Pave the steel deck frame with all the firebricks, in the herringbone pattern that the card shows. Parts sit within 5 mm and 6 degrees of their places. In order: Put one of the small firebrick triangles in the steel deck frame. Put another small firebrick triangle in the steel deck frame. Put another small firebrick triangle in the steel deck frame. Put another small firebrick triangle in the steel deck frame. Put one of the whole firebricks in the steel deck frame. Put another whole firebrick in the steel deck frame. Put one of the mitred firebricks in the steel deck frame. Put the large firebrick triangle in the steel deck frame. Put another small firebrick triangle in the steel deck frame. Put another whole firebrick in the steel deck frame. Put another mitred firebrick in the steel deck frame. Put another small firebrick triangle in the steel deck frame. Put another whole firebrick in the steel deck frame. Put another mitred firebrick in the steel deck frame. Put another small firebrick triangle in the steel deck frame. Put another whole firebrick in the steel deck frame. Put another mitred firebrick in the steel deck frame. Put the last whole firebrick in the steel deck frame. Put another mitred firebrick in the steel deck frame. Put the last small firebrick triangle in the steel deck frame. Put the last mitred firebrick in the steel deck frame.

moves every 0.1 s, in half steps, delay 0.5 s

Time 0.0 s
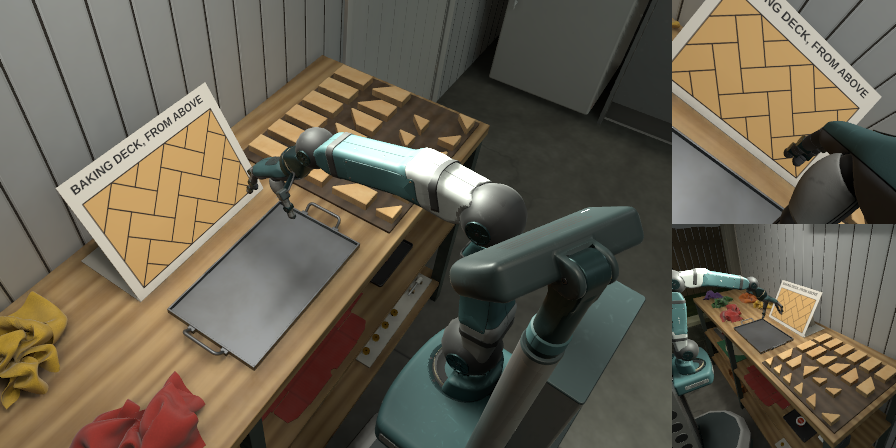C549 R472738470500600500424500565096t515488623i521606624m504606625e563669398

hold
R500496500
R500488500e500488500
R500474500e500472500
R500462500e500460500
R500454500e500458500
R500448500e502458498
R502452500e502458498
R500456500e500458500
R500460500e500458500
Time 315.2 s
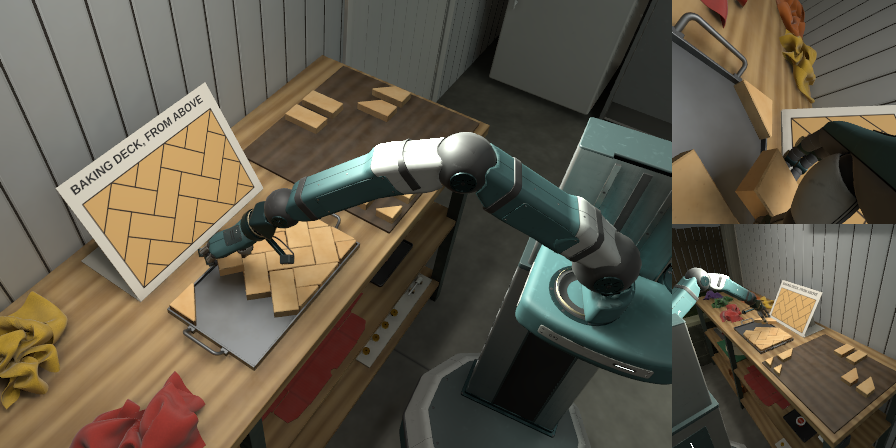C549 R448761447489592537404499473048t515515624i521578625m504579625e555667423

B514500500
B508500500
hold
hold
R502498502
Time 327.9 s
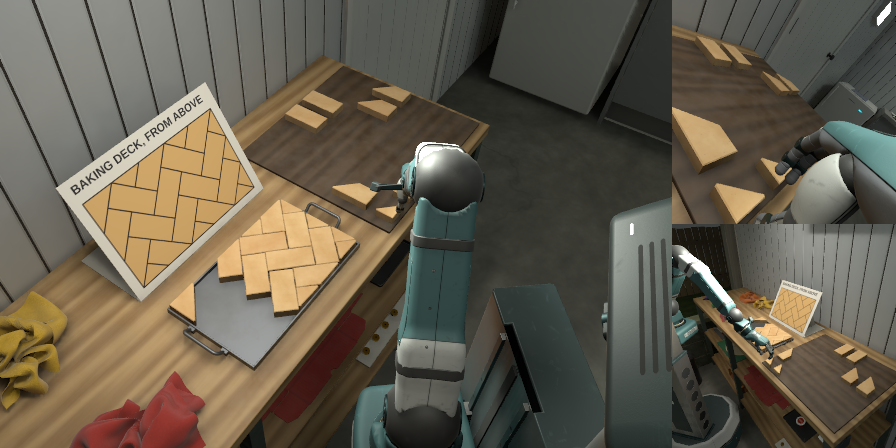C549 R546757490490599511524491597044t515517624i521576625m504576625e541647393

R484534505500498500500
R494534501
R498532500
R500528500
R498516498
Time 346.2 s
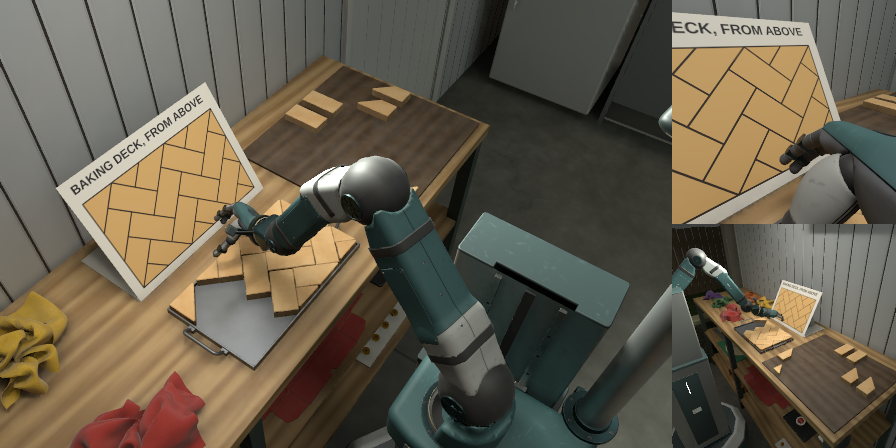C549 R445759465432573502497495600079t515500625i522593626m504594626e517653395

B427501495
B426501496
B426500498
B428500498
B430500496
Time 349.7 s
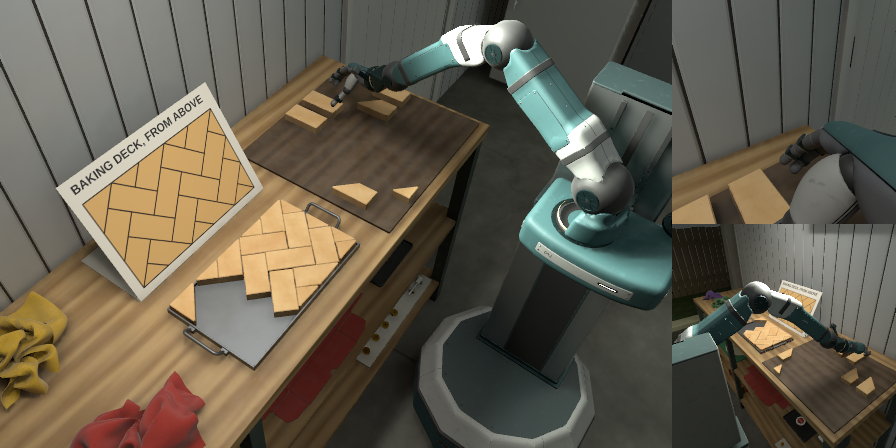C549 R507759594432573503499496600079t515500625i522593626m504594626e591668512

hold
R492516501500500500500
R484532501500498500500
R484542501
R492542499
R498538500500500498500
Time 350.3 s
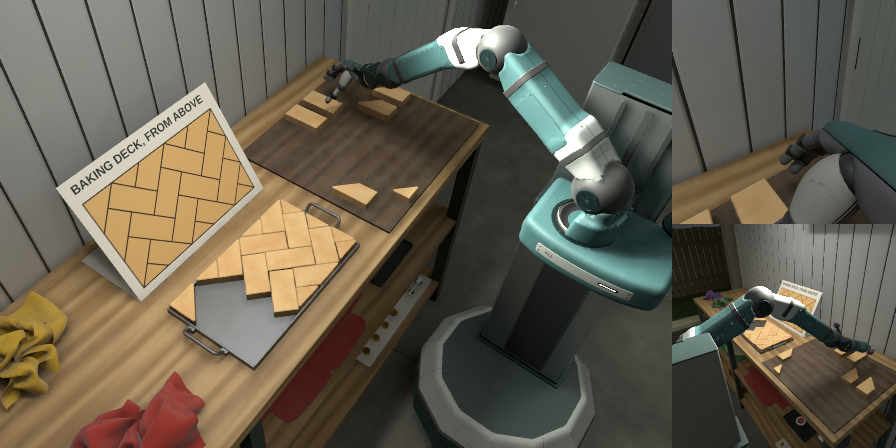C549 R504759597432573503499495600079t515500625i522593626m504594626e590672513

R500534502500498496500
R498520504501492484500
R498506504502482470500
R498500506503474460500t498502500
R497498508504468454500
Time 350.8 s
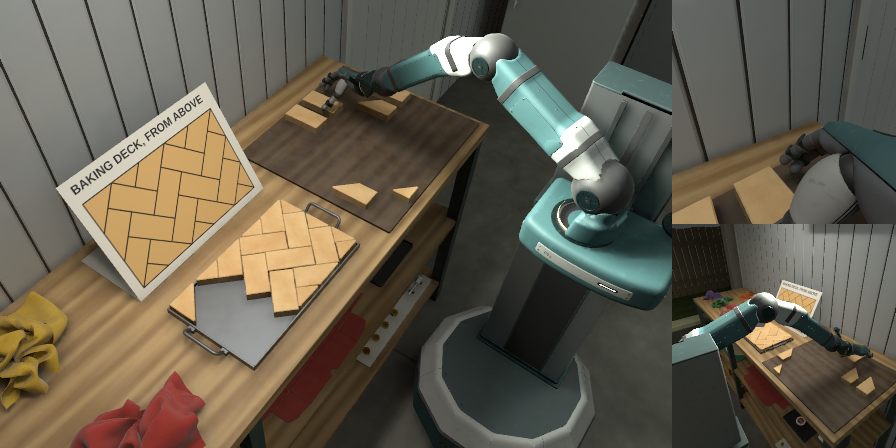C549 R501767597432573502498495600079t515500625i522593626m504594626e587678515

R495496510508464454500t498504500i499499500m500499500
R495496508511460459500t500508501i499495501m500497500
R496496506513456461500t501513501i500491501m500496500
R494498501515456465500t500509501i500492501
R494500500516460473500t500504500i500495500
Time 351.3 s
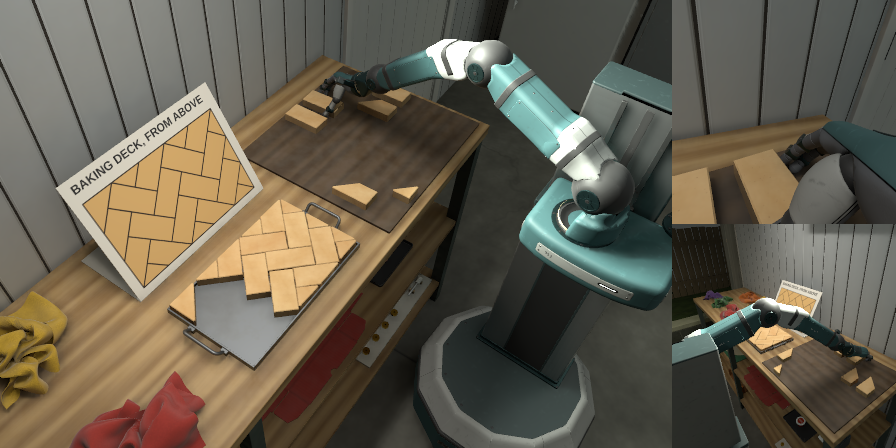C549 R501772598448585496485495599080t517499625i522594626m504594626e586683516

R494500498516464479500t499500499i500498499
R496500498513470483500t499498499i501499499
R496500498511476487500m500499500
R496500498511480489500t499501500i501498500m500498500
R496500498509482491500t499501500
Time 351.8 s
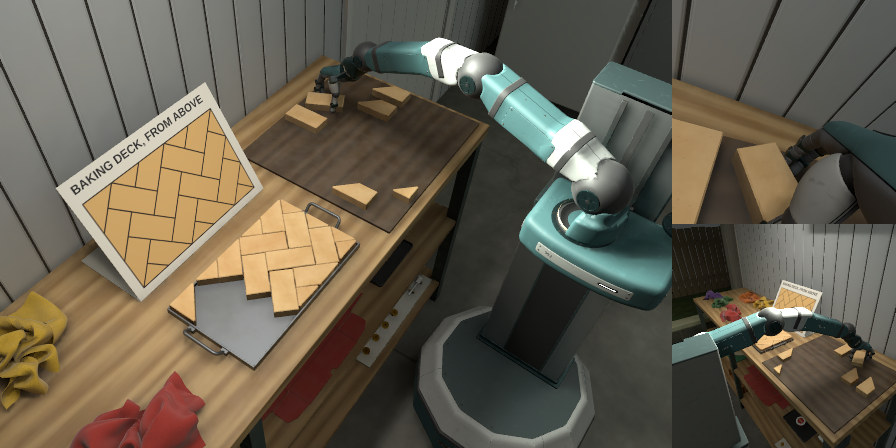C549 R502771600486599493449499586068t516507625i521590626m504590626e583692518

R498500498502496498500i500499500
R500500500493512507500
R502498500489520511500
R502498502489520511500t499496500i500504500m500505499
R502498502493512507500t500495500m500505500
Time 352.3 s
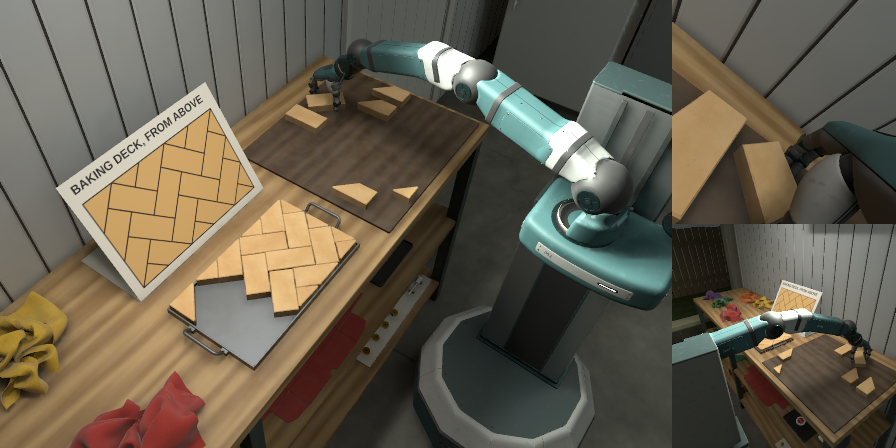C549 R502772600502600504428499569069t516505625i521589625m504589626e582696518

R500500500498504502500
R500500500t500498500m500502500
hold
R500500500500502502500t500504500i500495500m500495500
R502500500498508506500m500495500
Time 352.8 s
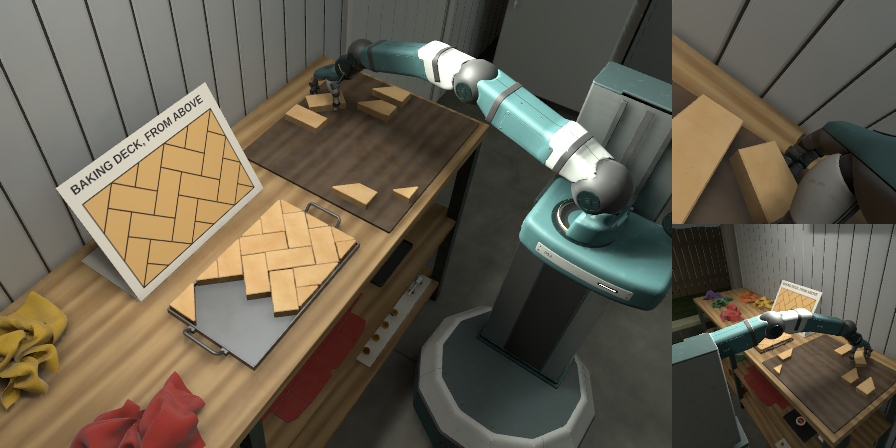C549 R501771600498600500434499575070t515505625i521590625m504589626e582695518

R504500500495518514500t500504500i500495500m500495500
R506500500490530523500t500504500i500496500m500495500
R506500500487538531500t500504500
R506502500487542535500t500501500m500499500
R506502500485540535500t500505500i500495500m500498500
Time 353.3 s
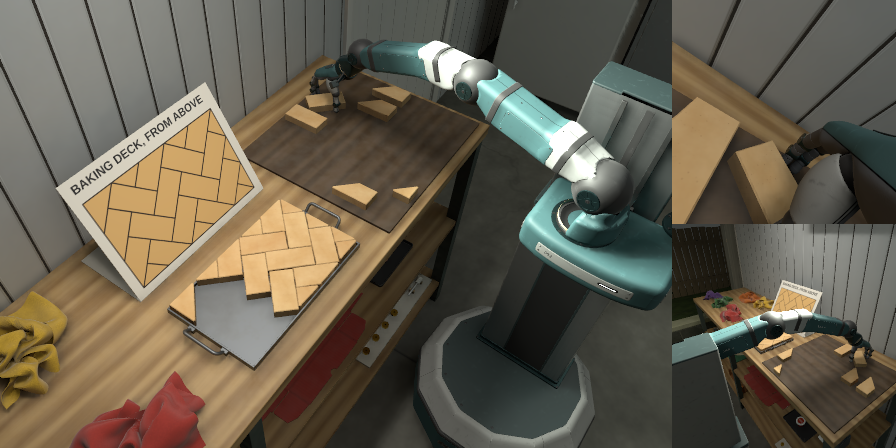C549 R501772600496600499436499577076t515501625i521592625m504592625e582695518

R506502499488532529500t500502500i500498500m500499500
R504502498492522519500t500507500i500496500m500497500
R502502500495510510500t500499500i500502500m500501500
Rm500501500
R500500500500500500500
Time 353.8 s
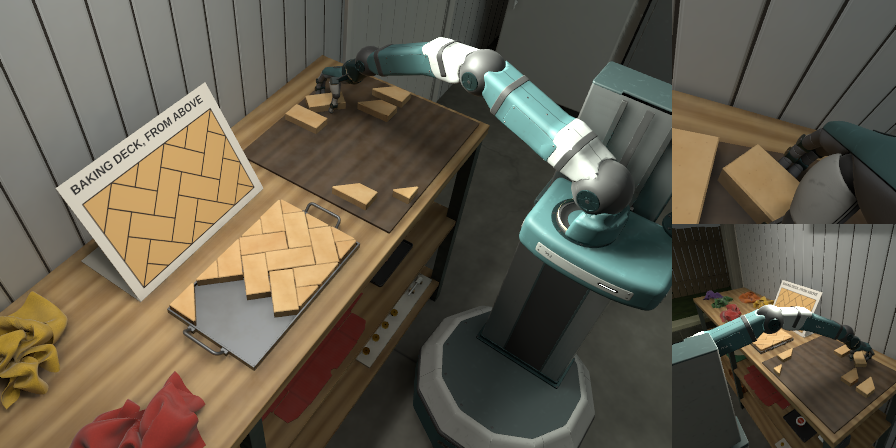C549 R502772600473596494461494592063t515507625i521585625m504585625e585688518

hold
Rt500504500i500495500m500495500
hold
Rt500504500i500495500m500495500
Rt500504500i500495500m500495500
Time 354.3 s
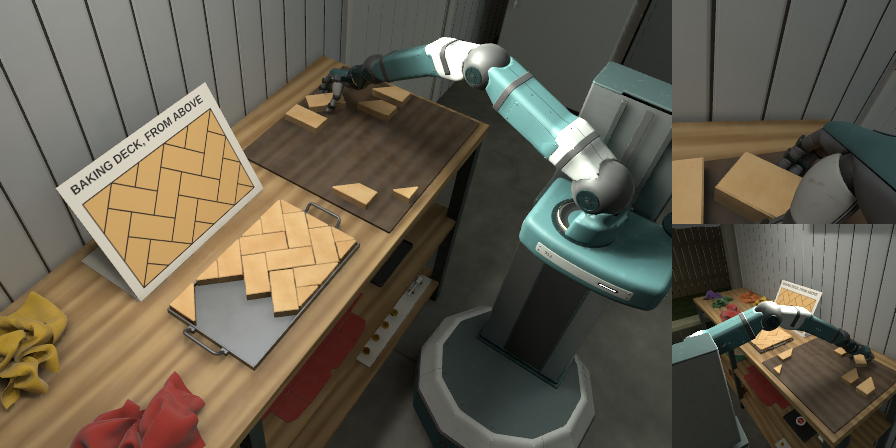C549 R502772600457590494478496598060t515509625i521584625m504584625e586685517

Rt500504500i500495500m500495500
Rt500499500i500501500m500498500
Rt500508499i500495499m500498499
Rt501518497i500489498m500495498
Rt501525495i499484497m500492498
R500492500t501523496
R500484500t501524495i499483497m500490498
R500466500
R502454500t502524495
R502450500
R500456500
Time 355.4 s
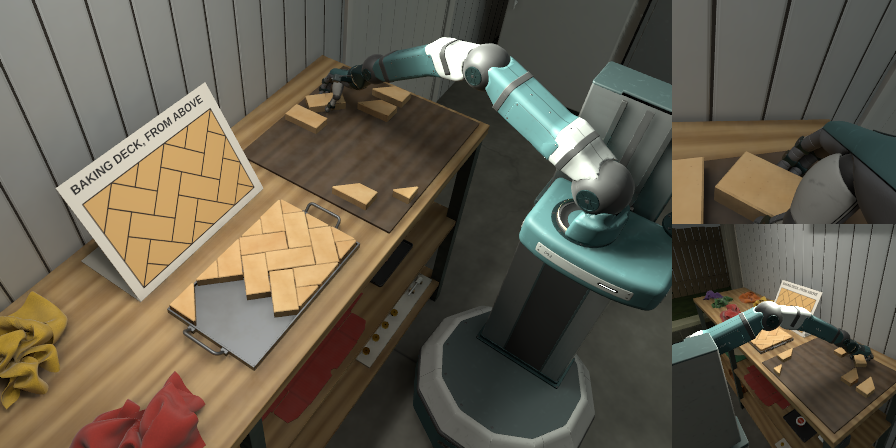C549 R502772600457590494478496597048t516515624i521578625m504578625e586685517

R500472498
hold
R500498500
hold
hold
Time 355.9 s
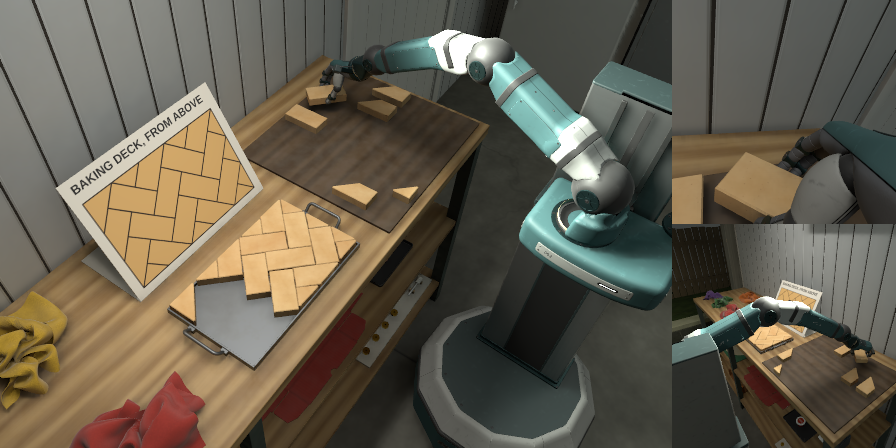C549 R502764600457590494478496597048t515515624i521577625m504577625e587680516

R509498487
R518498473
R528496458
R537498443500498500500
R548500426
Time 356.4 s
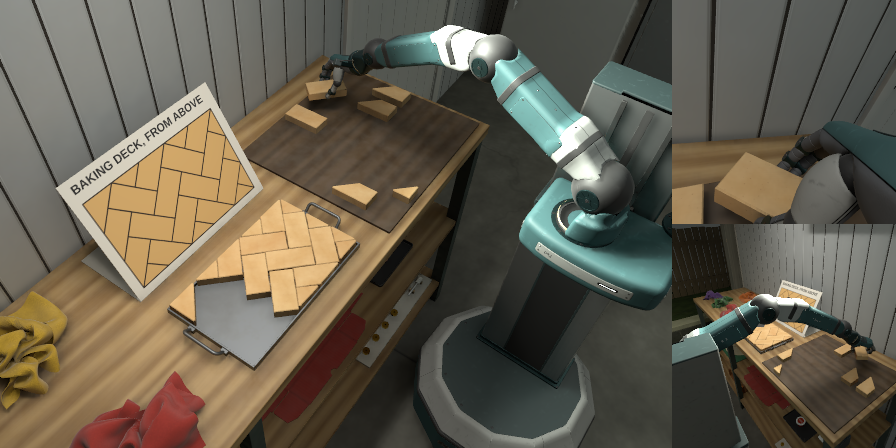C549 R502760600457590494478496597048t515515624i521577625m504577625e587679516

R555500412500498500500
R560500407498496500500
R560500409
R551500420498496498500
R542500433
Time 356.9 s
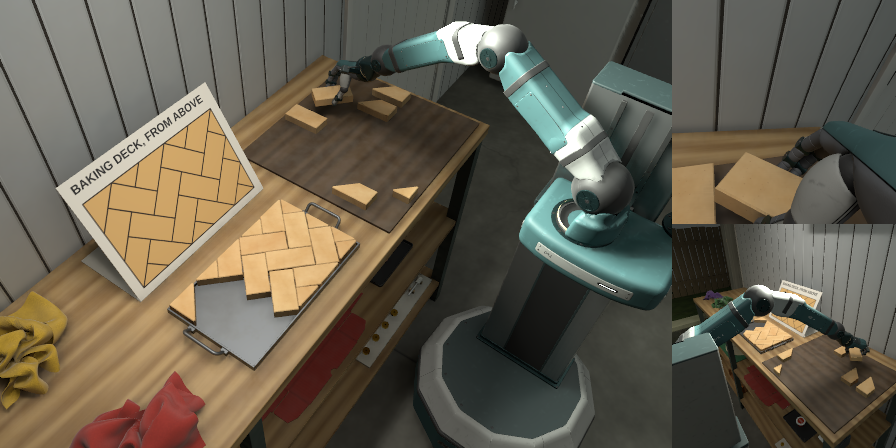C549 R508760592456590494478496597047t515515624i521577625m504577625e590669512

R528500450
R519498467
R509498483
Rt503525495
hold
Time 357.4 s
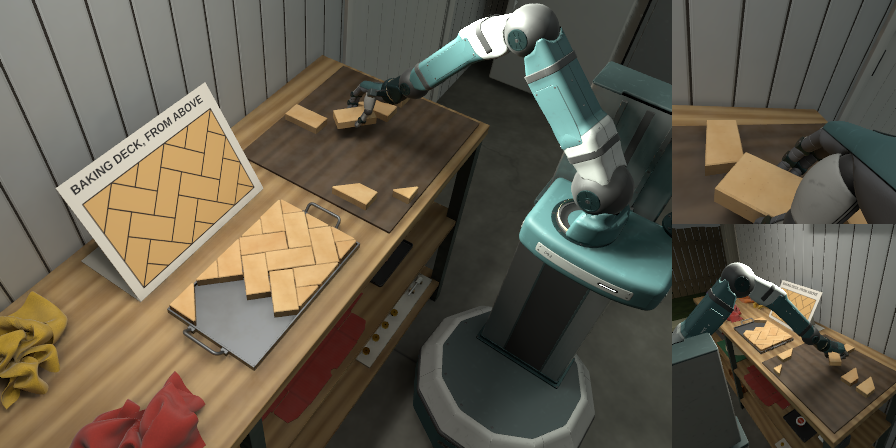C549 R523761569456590493475495597047t515514624i521577625m504577625e598653501

hold
R498498498500498500500 B501500499
B506500500
R500498500500500500500 B513500500
B520500501
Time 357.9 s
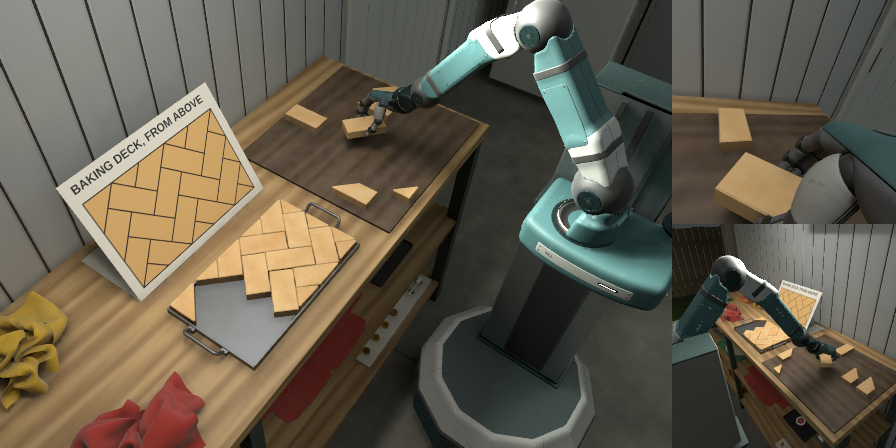C549 R527761561457590492474496597047t515514624i521577625m504577625e600649497

B527500502
B533500503
B539500503
B545500503
B551500503
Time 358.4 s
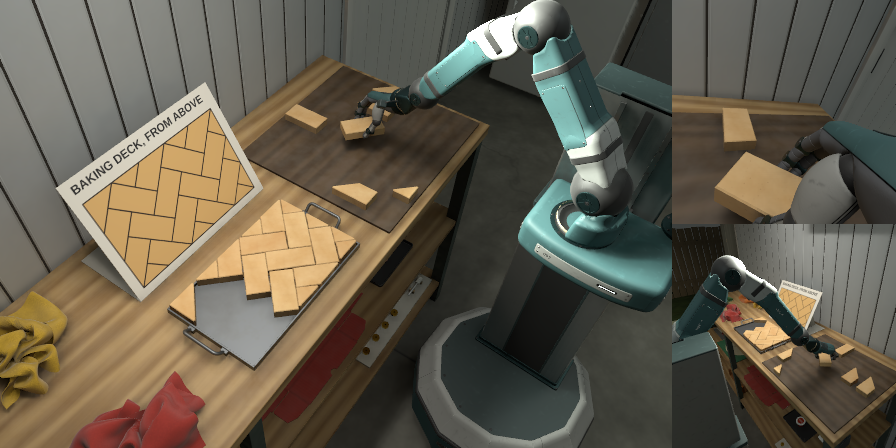C549 R526761559457590492474496596047t515514624i521577625m504577625e598649495

B556500503
B560500504
B563500504
B566500504
B569500504
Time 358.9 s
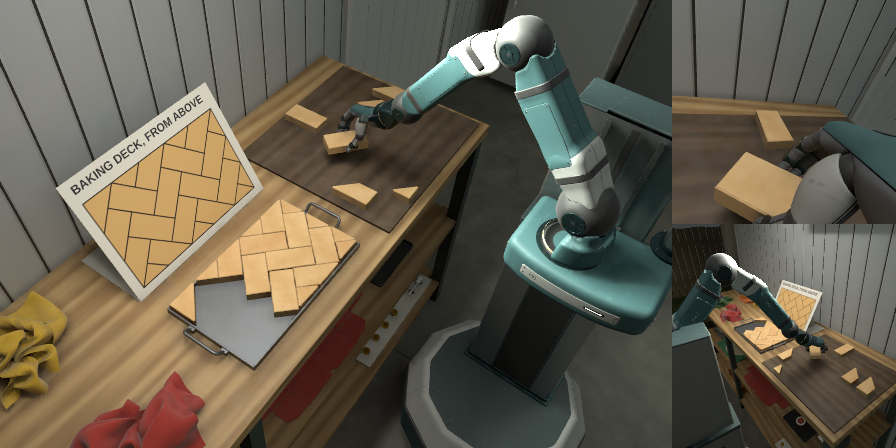C549 R513761543457590492473496596047t515514624i521577625m504577625e586649480

B572501505
B574501505
B574500503
B573500502
B573500504
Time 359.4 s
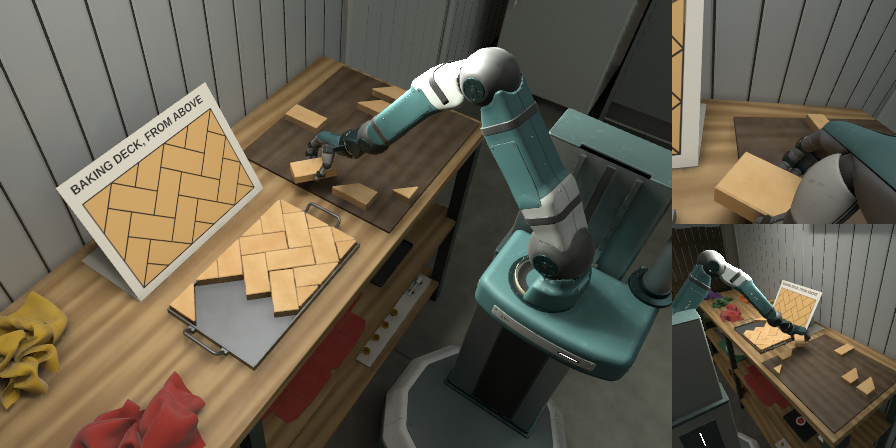C549 R492761516457590491472496596047t515514624i521577625m504577625e566649454

B571500505
B570500504
B567500504
B563500504
B559501504
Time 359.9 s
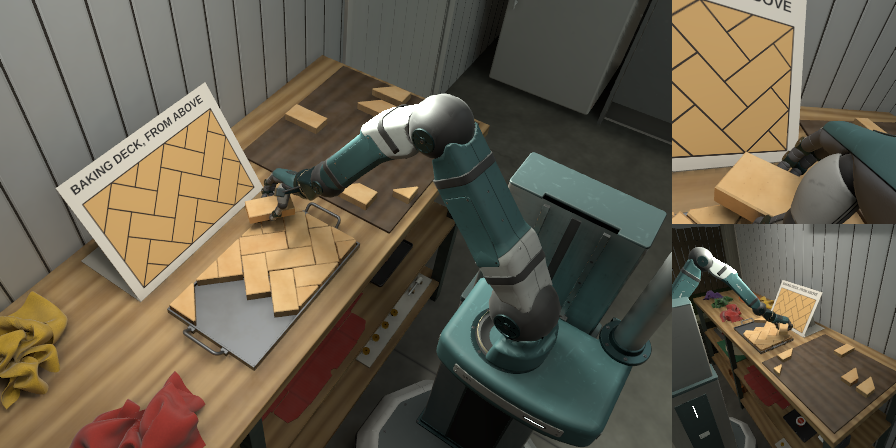C549 R467761483457590490471496596047t515514624i521577625m504577625e542649422

B556501504
B551500502
B545500501
B539500502
B533500502
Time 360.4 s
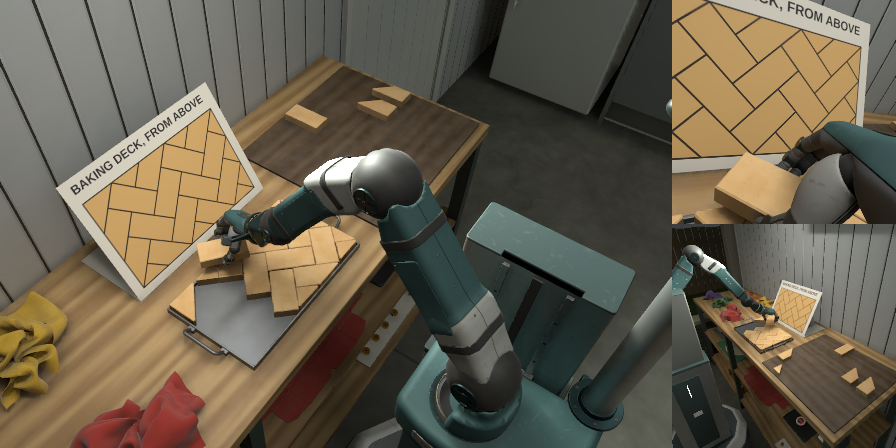C549 R443761452457590490469496595047t515514624i521577625m504577625e519649392

B527500501
B521500501
B514500501
hold
B501500493
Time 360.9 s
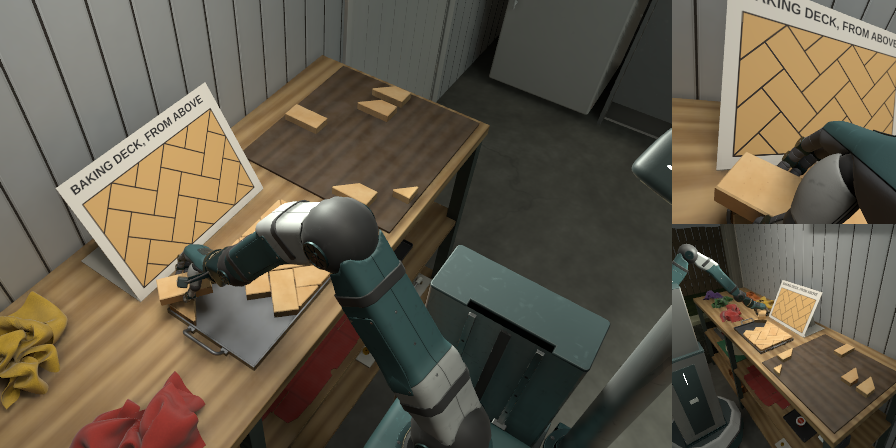C549 R427761429458590489468496595047t515514624i521577625m504577625e504649370

B500500477
B500500459
R500498500 B500500449
B500500451
B500500463
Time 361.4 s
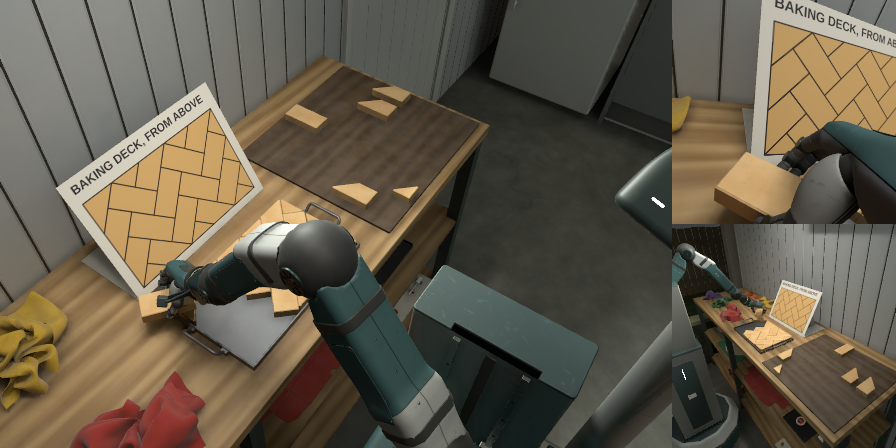C549 R421761421458590489468496595047t515514624i521577625m504577625e498649362

B500500482
R500498498
R500498498
R500498498
hold
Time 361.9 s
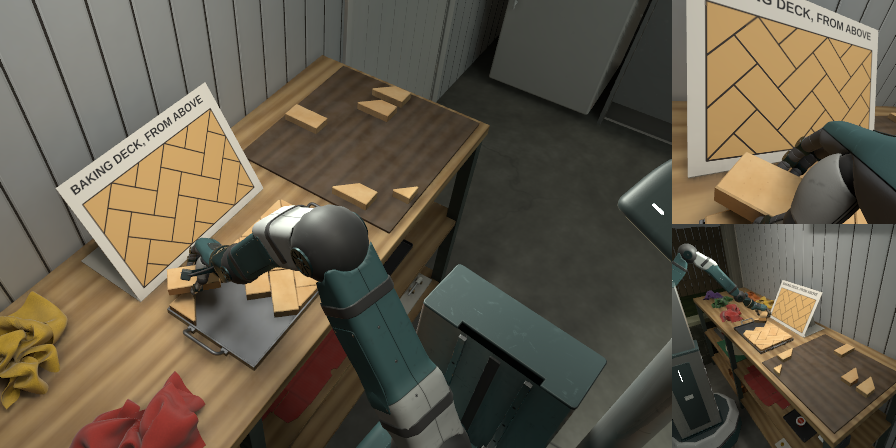C549 R434761438456590495481496598047t515514624i521577625m504577625e502649369

hold
hold
R511498489
R522498478
R533498465502498498500
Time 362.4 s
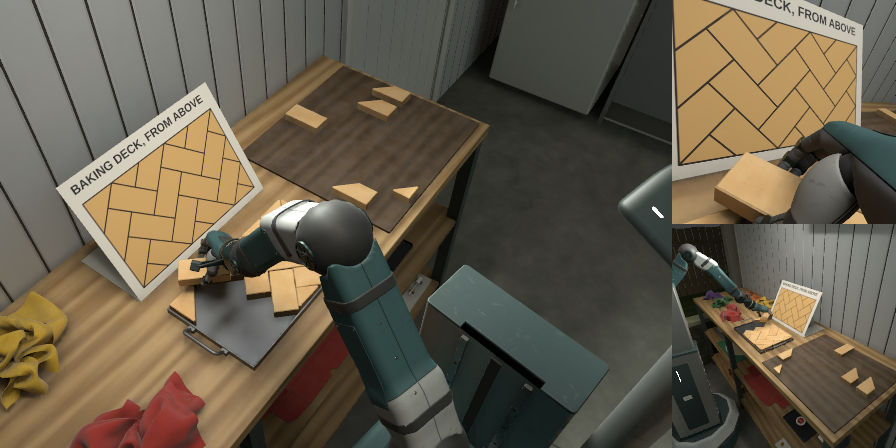C549 R437761441456590496484496599047t515514624i521577625m504577625e503649370

R540500459
R535500463
R524498472
R513498485
hold
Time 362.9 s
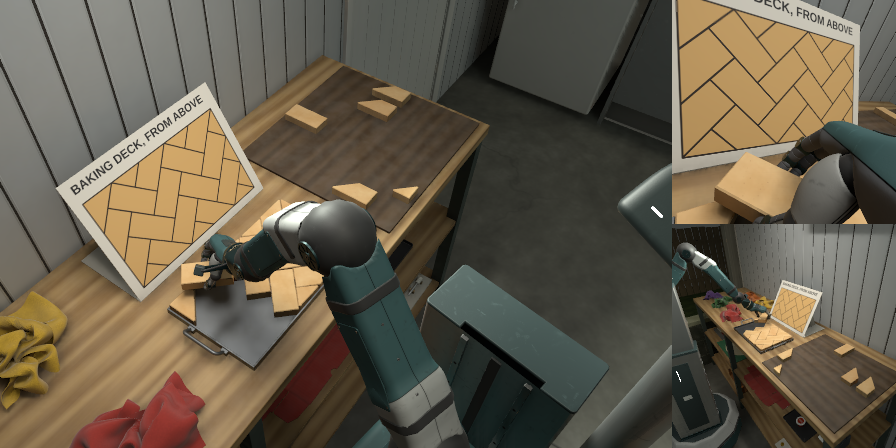C549 R440761438456590497484496599047t515514624i521577625m504577625e504648369

hold
hold
R497510492500498500500
R495524488
R495532490498498500500
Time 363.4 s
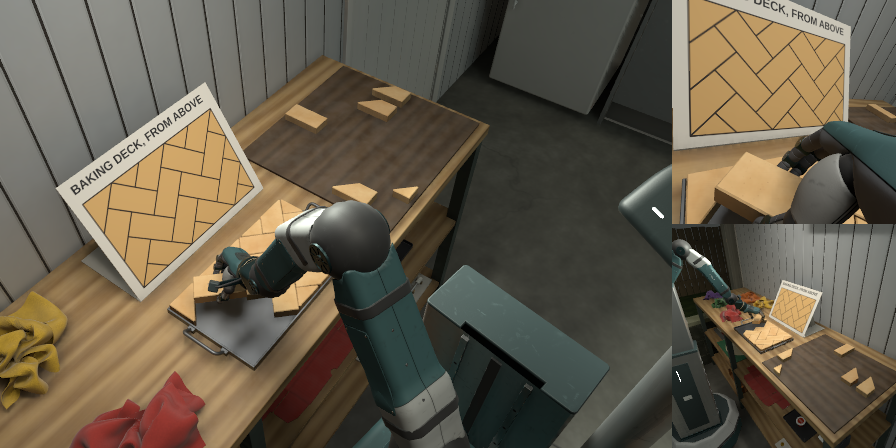C549 R447761431457590497484495599047t515514624i521577625m504577625e507644365

R498532496
R500530500
R500526500
R500522498
R502514500
R502508500
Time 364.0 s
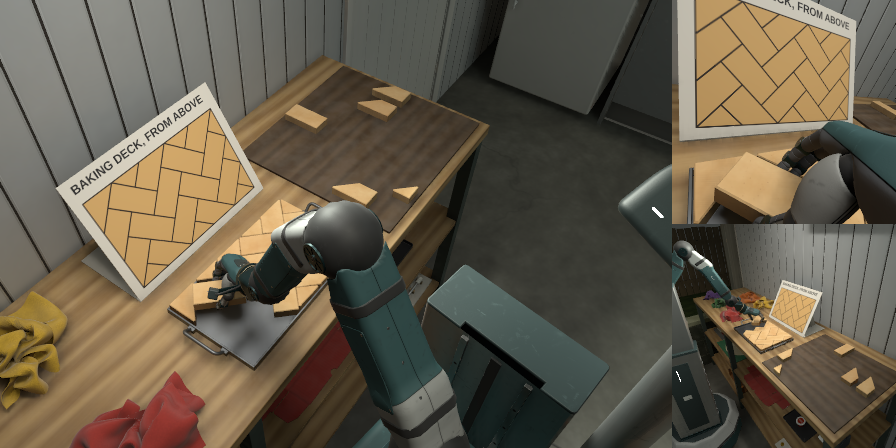C549 R446766429457590496482496598047t515514624i521577625m504577625e505646367

hold
hold
R500500500t501519497i500488498m500494499
Rt500506500i500496500m500498500
Rt500499500i500501500m500501500
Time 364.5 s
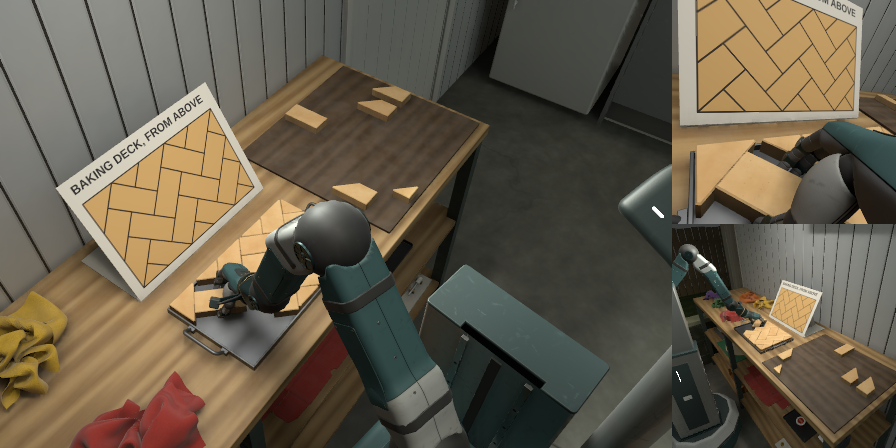C549 R446772429457590496482496598047t515514624i521577625m504577625e502650371

Rt500497500i500503500m500503500
Rt500496500i500505500m500505500
Rt500496500i500506500m500506500
Rt500498500i500504500m500504500
hold
R500500500502498500500t500501500
R500496498508496503500
R498492496518492503500
R497486494528488506500
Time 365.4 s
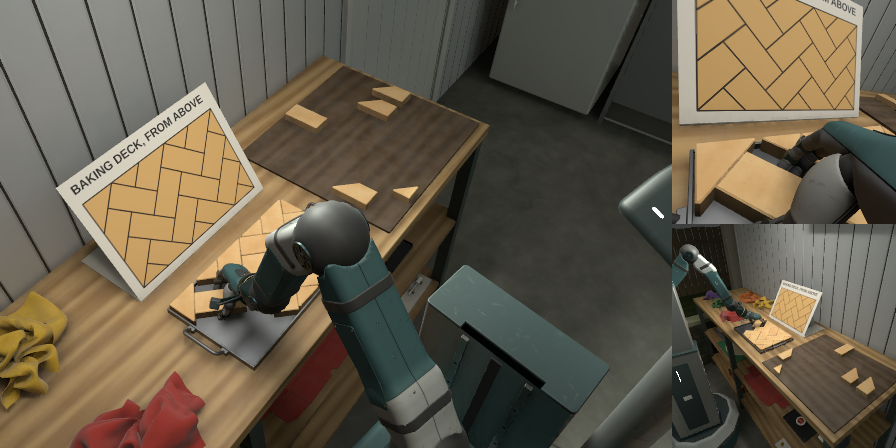C549 R446773429457590496482496598057t515510625i521582625m504582625e502650371

R497486492536486507500
R499488494532488505500
R498492498522492504500
R497496508
R497500518504502500500
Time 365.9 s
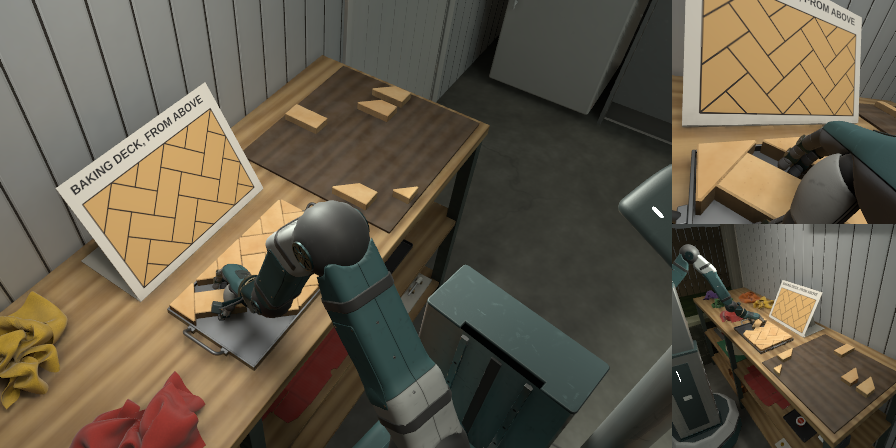C549 R446772428456590501479489597059t515510625i521584625m504584625e502650371

R496500524
R496500526500502500500
R496500524500502500500
R496500522500502500500
R499500518
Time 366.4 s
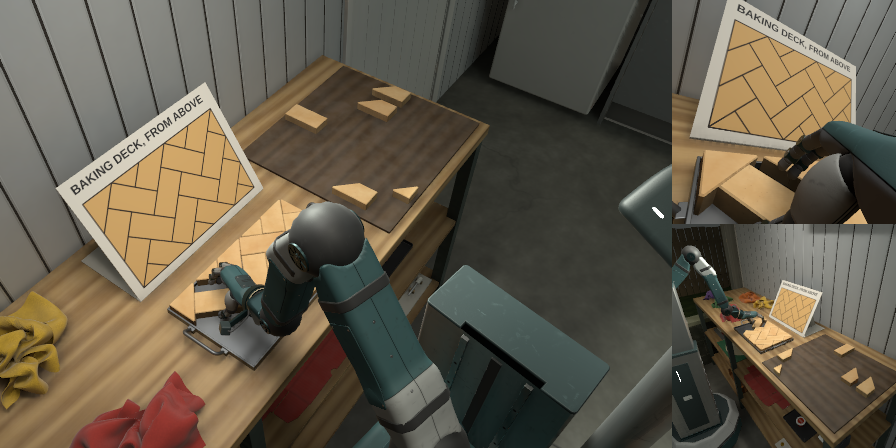C549 R445769429452586517472467590060t515509625i521584625m504584625e500652372

R499500512500502500500t500502500
R500500506
R500498502
R500486498t499503500
R502472496
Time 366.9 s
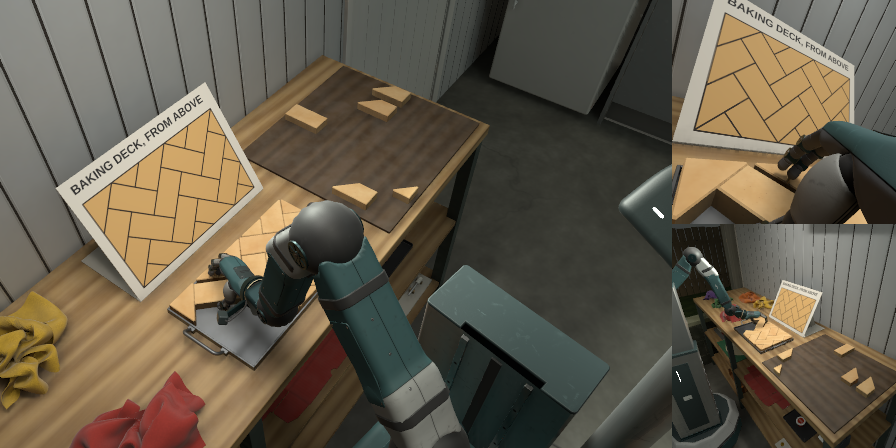C549 R444769435453586518474467590060t515509624i521584625m504584625e500653374

R514464501500502500500
R525460508500506500500t500501500
R533468515500508500500t500499500
R533478517500508500500
R521490510
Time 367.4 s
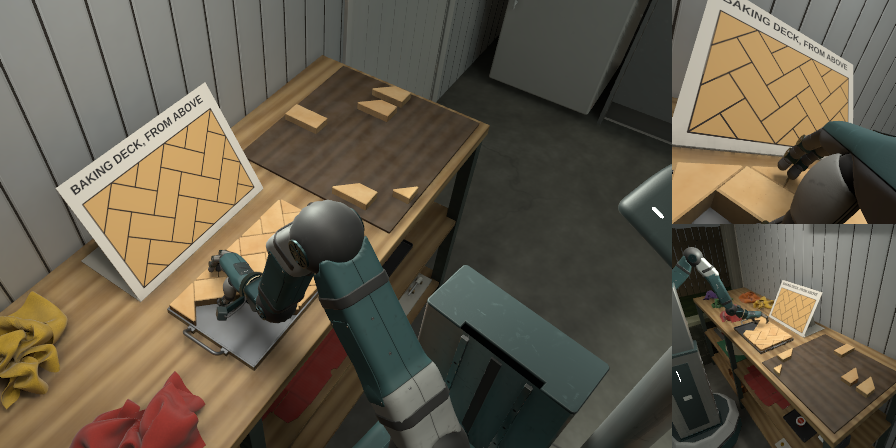C549 R444768436453586518474467591060t515509624i521584625m504584625e501653374

hold
hold
hold
R495500516496504502500t501497500i500502500m500502500
R487500533488508505500
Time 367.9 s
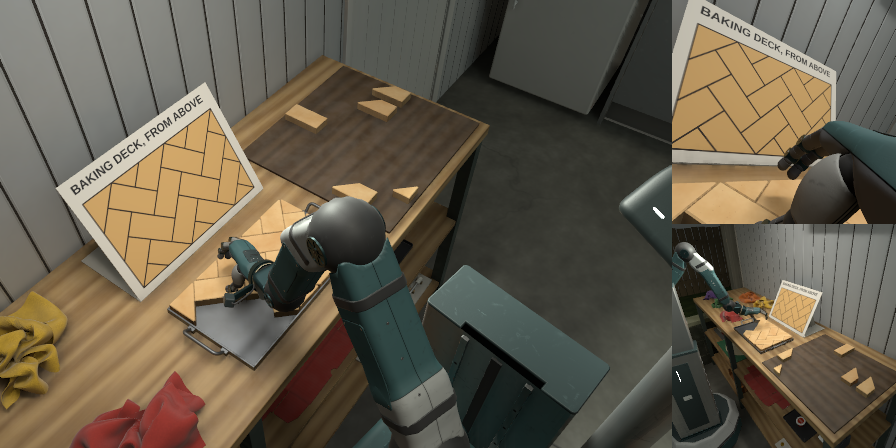C549 R450759439453586520478467592058t515511625i521584625m504584625e507647370

R475500556479514506500
R468498576473518508500t500499500
R465498585471520508500
R467498584473520508500
R476498566479516506500
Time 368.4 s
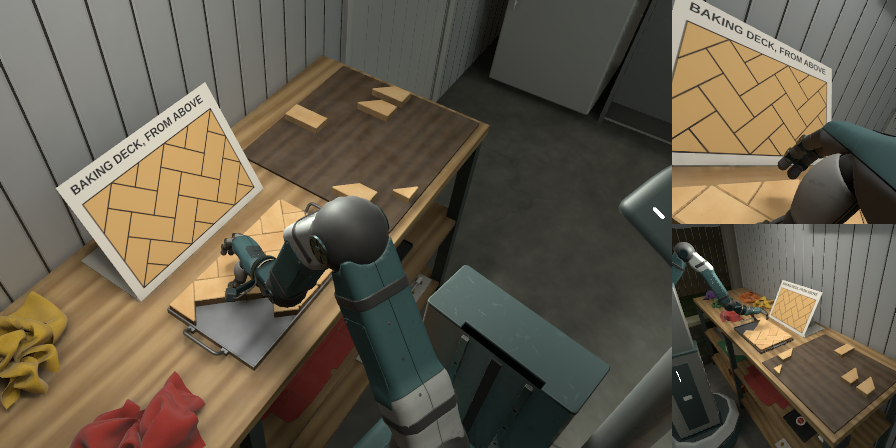C549 R450759441453586519481469593061t515509625i521585625m504585625e507646370

R486498545486512505500
R494498524
R499498508500502502500
hold
hold
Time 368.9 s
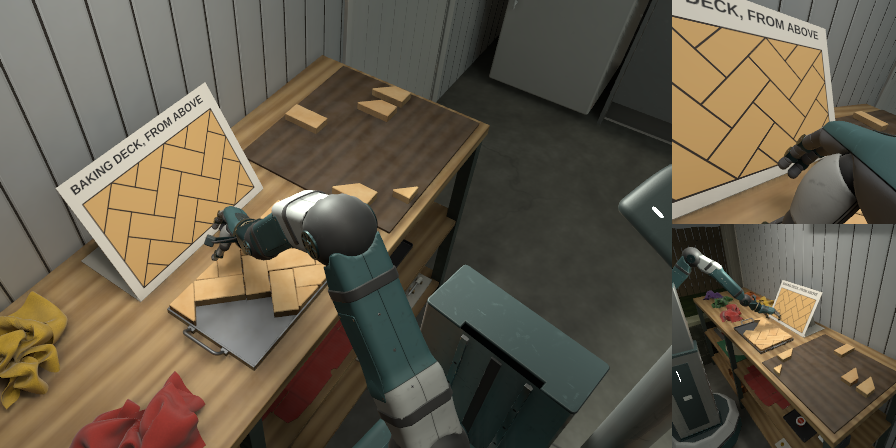C549 R441759460449586506498491600063t515507625i521586625m504586625e505653377

hold
B496500501
B489500503
B482500506
B474500510
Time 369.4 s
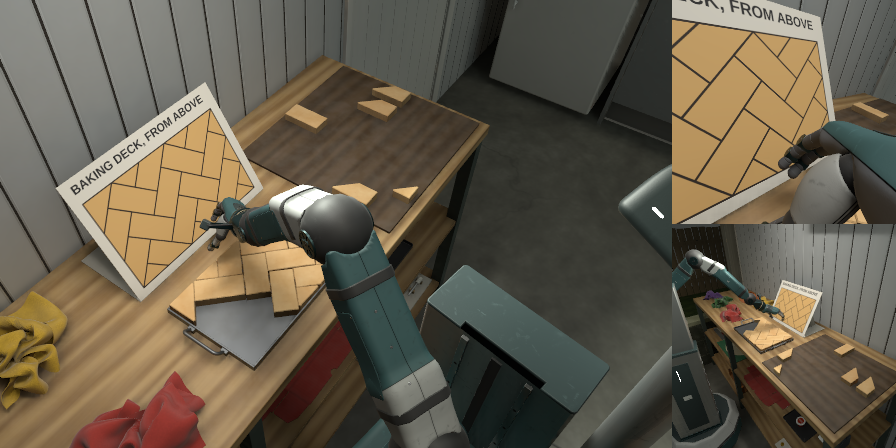C549 R440759465448585505503496600063t515507625i521586625m504586625e504656380

B467500512
B460499514
B454499517
B448499518
B443499518
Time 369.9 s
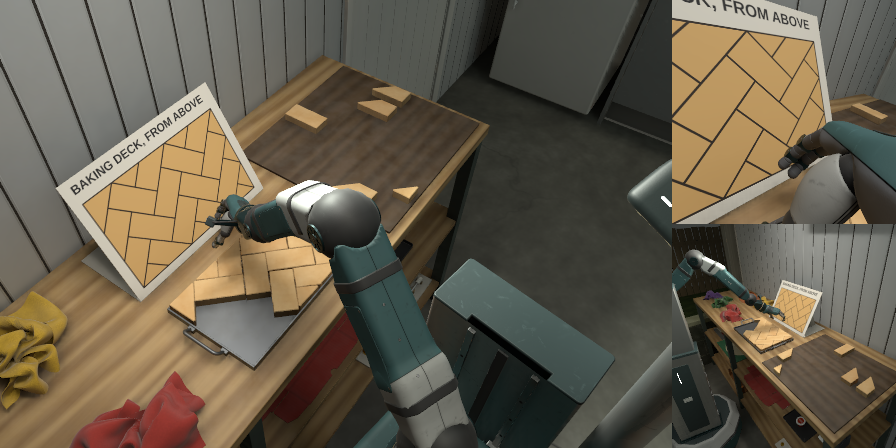C549 R442759467448585504501496600063t515507625i521586625m504586625e506656382

B439499521
R498500500 B435499522
B431498524
B429498525
B428498524
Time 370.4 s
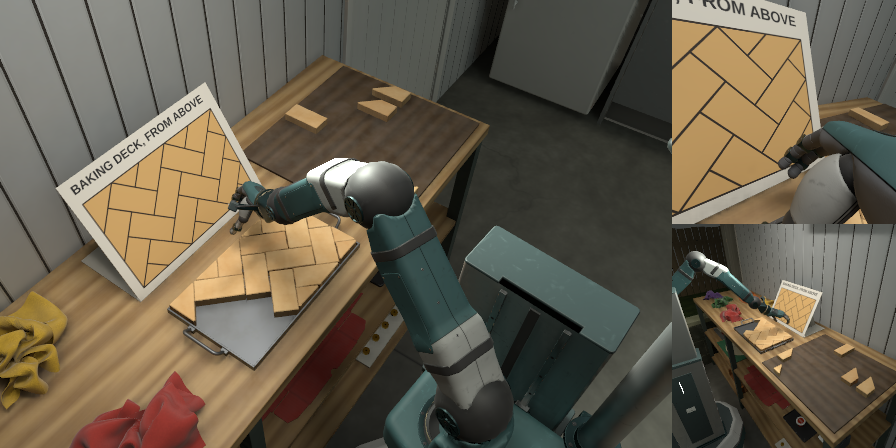C549 R451759478447585501495496600063t515507625i521586625m504586625e519656396

B427498524
B428498524
B429498523
B431499523
R500500498 B433499523
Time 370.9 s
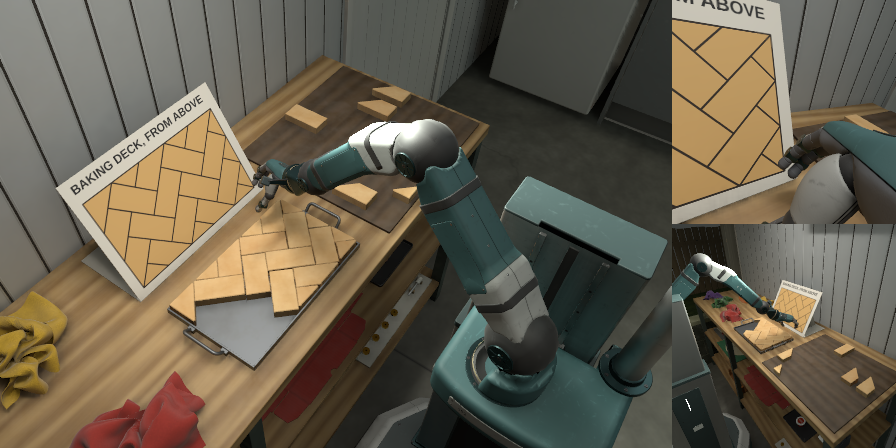C549 R464759496447585497486496599063t515507625i521586625m504586625e538656419

B437499522
B441499521
B446499519
B451499517
R500500500 B457499514
